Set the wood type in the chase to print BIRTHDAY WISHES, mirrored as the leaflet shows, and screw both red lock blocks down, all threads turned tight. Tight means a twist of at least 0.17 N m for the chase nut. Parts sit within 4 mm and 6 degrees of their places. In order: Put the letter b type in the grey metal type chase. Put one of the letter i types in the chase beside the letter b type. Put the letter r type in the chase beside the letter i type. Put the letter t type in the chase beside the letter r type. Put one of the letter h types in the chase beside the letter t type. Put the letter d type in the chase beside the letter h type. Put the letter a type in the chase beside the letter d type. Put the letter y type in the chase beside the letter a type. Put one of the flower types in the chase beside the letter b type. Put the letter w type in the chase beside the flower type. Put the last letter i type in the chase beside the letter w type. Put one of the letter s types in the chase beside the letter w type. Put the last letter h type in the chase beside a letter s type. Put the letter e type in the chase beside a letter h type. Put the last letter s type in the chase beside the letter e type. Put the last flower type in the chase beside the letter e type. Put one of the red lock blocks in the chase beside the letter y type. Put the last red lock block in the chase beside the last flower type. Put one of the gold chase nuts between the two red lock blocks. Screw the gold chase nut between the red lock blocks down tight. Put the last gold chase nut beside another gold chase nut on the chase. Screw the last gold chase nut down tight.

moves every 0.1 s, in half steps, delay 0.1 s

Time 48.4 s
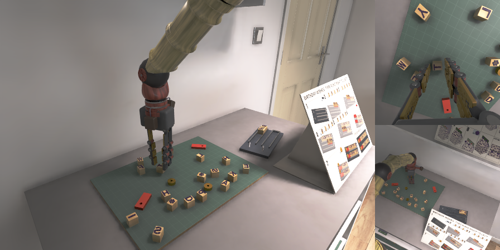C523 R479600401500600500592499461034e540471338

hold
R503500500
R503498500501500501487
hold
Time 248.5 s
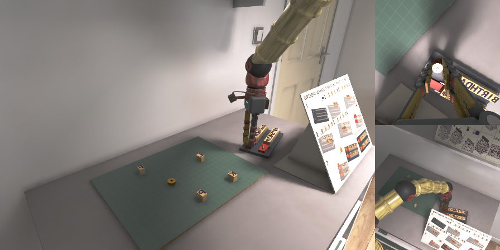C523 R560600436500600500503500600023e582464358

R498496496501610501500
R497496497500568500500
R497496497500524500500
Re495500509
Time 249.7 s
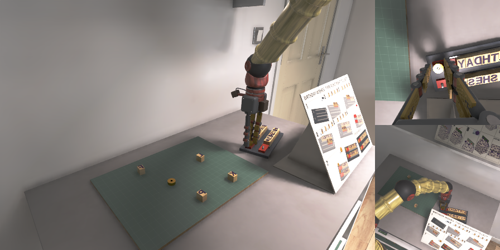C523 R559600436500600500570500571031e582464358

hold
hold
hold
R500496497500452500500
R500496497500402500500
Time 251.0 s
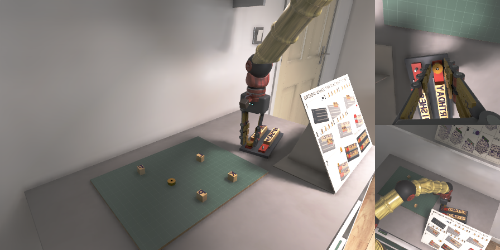C523 R560600436500600500423500563031e582464358

R500494497499384499500
R501494499499384499500
R500496500500384500500
R500498497500384500500
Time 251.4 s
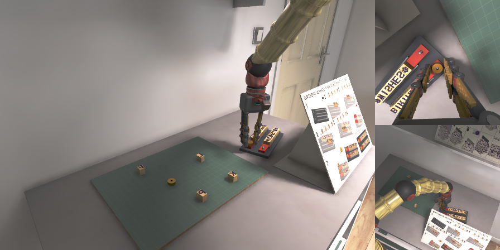C523 R560600436500600500402500481031e582464358

R500496497500384500500
R500496497500384500500
R500496497500384500500
R500496497501384499500
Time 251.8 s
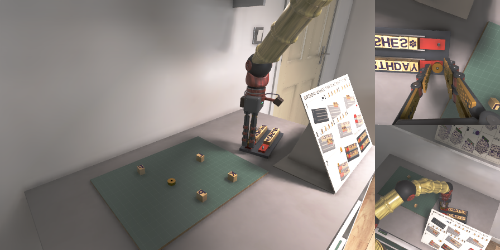C523 R560600436500600500451499413031e582464358

R500496497501384499500
R500496497500384500500
R500496497500384500500
R500496497500384500500
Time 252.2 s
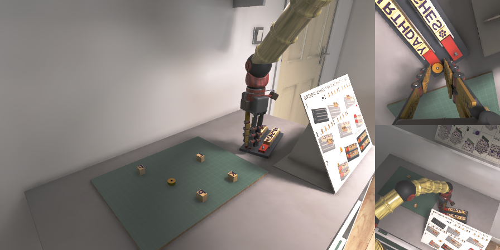C523 R560600436500600500545500411031e582464358

R501496496500382500500
R500496497500390500487
R500494497500432500500
hold
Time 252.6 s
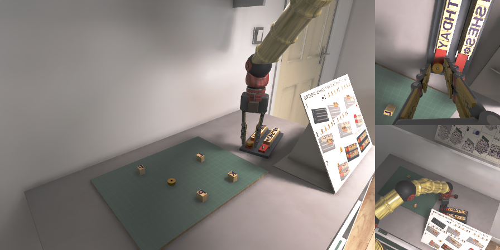C523 R560600436500600500596500471031e582464358

hold
hold
hold
hold
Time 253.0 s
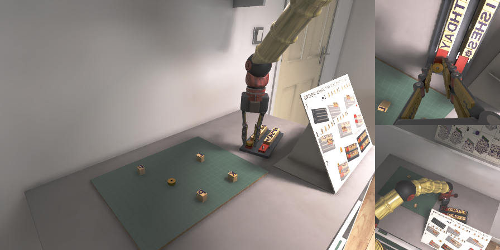C523 R560600436500600499597500475023e582464358

hold
R500496497501500499493
R500496497501500499504
hold
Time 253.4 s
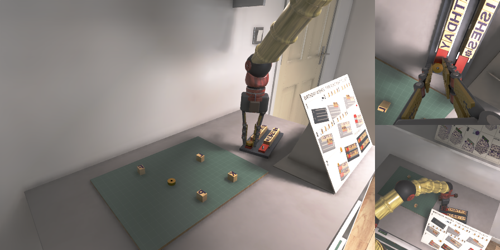C523 R560600436500600500597500475023e582464358

hold
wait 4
R500496497500548500500
R500496497501596501500
R500496497501614501500
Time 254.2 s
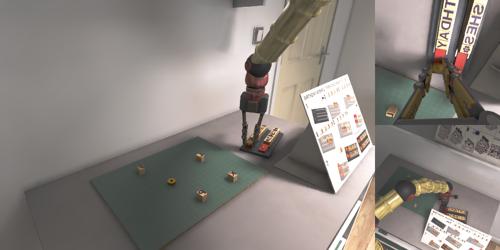C523 R560600436500600500588500452023e582464358

R500496497500616500500
R500496497499616501500
R501496496501616501500
R501496496501616501500
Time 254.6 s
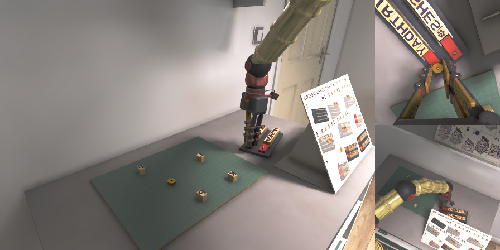C523 R560600437500600500521500402023e582464358

R501498496500616500500
R501498496499616501500
R501496496501616501500
R500496494501618501500
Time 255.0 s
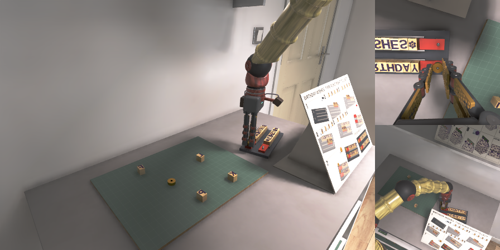C523 R560600437500600500438500421023e582464358

R500498494500618500500
R498498496499616501500
R498498496500616503500
R498498496501616501500
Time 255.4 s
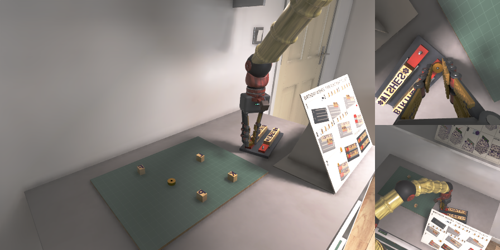C523 R560600437500600500400500497023e582464358

R498498496501616501500
R498498496500616503500
R498496496500616503500
R498496496501616501500
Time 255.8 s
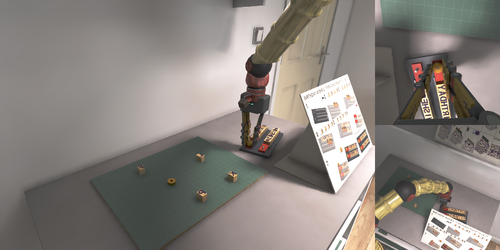C523 R560600436500600500426500567023e582464358

R498496496501616501500
R498496496501616501500
R497496497501616501500
R499496499501618501500
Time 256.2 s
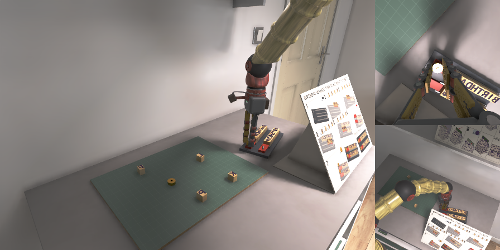C523 R560600436500600500503500600023e582464358

R499496499501610501500
R500496497500568500500
R500496497500524500500
hold
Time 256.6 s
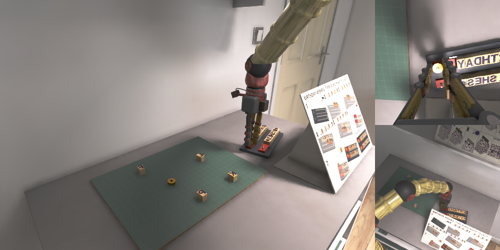C523 R560600436501600500570500572023e582464358

hold
R500496497501500501510
R500496497501500501508e495504511
Re496506510
hold
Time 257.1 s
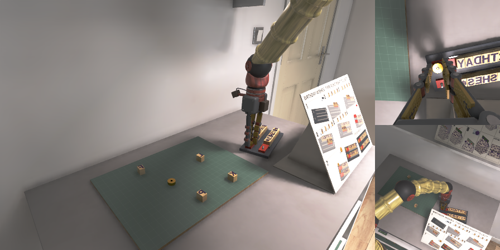C523 R560600436500600500570500571023e582464358

hold
hold
hold
hold
R500496497500452500500
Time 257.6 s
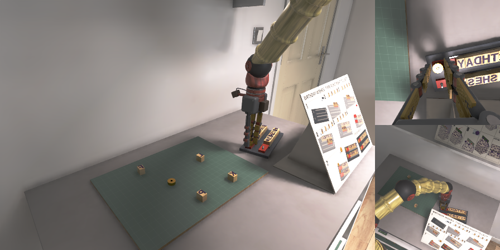C523 R560600436500600500570500571031e582463358

R500496497499402499500
R500496497499384499500
R501496499500384500500
R501496499500384500500
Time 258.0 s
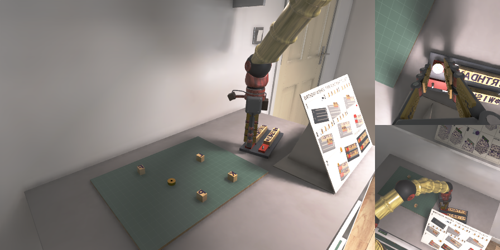C523 R560600436500600500520500598031e582464358

R503496497500384500500
R500496497500384500500
R500496497500384500500
R500496497500384500500
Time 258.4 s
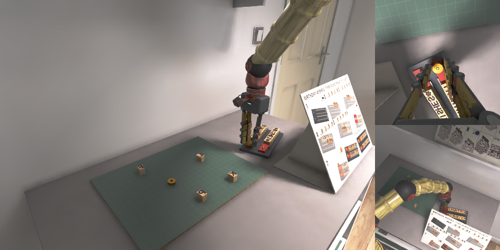C523 R560600436500600500438500579031e582463358

R500496497500384500500
R501496499500384500500
R501496499500384500500
R500496497501384499500
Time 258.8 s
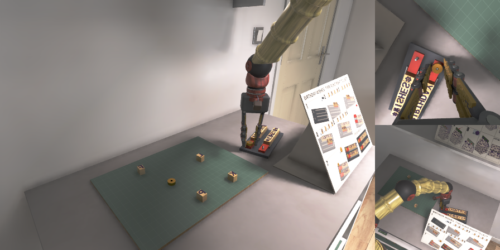C523 R560600436500600500400500503031e582463358

R499496499501384499500
R499496499499384499500
R500496497499384499500
R500496497500382500500
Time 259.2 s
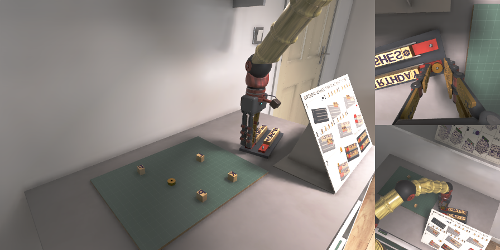C523 R560600436500600500425500433031e582464358

R500496497500382500500
R501496496500384500500
R500496497500384500500
R500494497500384500500
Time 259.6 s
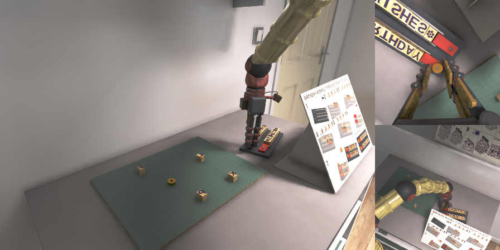C523 R560600436500600499515499401031e582464358

R500496497500384500500
R500496497500384500500
R501496496500392500485
R500496497500432500500
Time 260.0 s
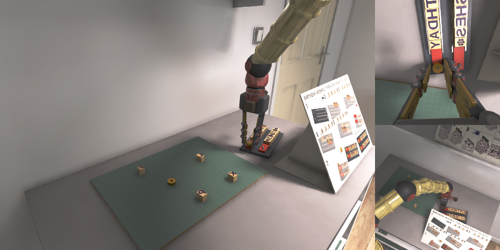C523 R560600436500600499585500448031e582464358

R500496497
hold
hold
hold
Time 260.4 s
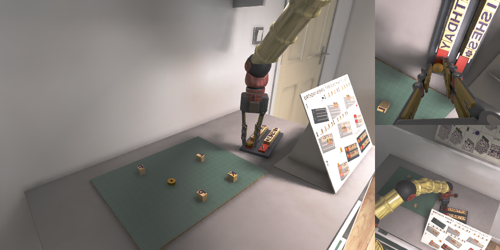C523 R560600436500600499597500475024e582464358

hold
hold
R500496497501500501490
hold
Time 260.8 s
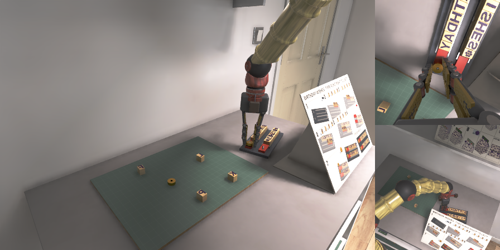C523 R560600436500600499597500475023e582464358

hold
R500496497500500500500
hold
hold
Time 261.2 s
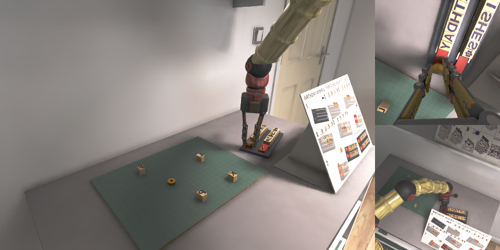C523 R560600436500600500597500475022e582464358

hold
R500496497500546500500
R500496497500592500500
R500496497500610500500
R500496497500612500500
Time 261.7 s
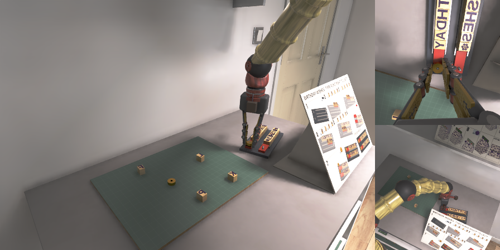C523 R560600436500600500583500444022e582464358

R500496497500612500500
R500496497501612501500
R500496497501612501500
R500496497500612500500
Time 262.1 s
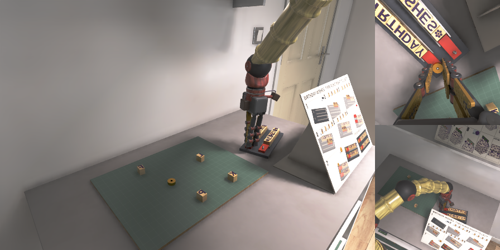C523 R560600437500600500514500401022e582464358

R500496497500610500500
R498496496501610501500
R498496496501612501500
R498496496501612501500
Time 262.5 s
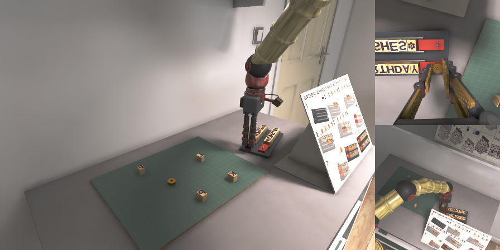C523 R560600437500600500437500423022e582464358

R498496496501612501500
R500496497501612501500
R500496497501612501500
R500496497501612501500
